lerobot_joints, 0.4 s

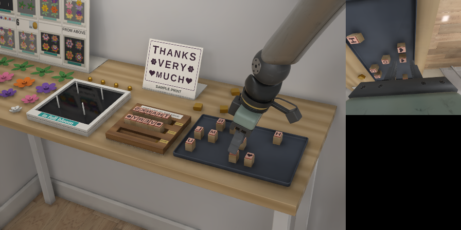R joints 7 22 -10 127 30 17 -44, 487 -105 58, 29 0 -96, -1 100 0, 35. Torso joints 471. Base. Camera 205 720 705, 40 -74 -55, -89 -45 -4
{"j1.pos": 6.5, "j2.pos": 22.3, "j3.pos": -10.3, "j4.pos": 126.6, "j5.pos": 30.1, "j6.pos": 17.3, "j7.pos": -43.8, "grip.pos": 32, "t1.pos": 470.6, "forward.pos": 0.0, "left.pos": 0.0, "turn_left.pos": 0.0}

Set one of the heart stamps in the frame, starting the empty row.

{"j1.pos": 10.1, "j2.pos": 25.2, "j3.pos": -6.3, "j4.pos": 127.0, "j5.pos": 32.6, "j6.pos": 13.8, "j7.pos": -46.9, "grip.pos": 32, "t1.pos": 470.6, "forward.pos": 0.0, "left.pos": 0.1, "turn_left.pos": 0.0}
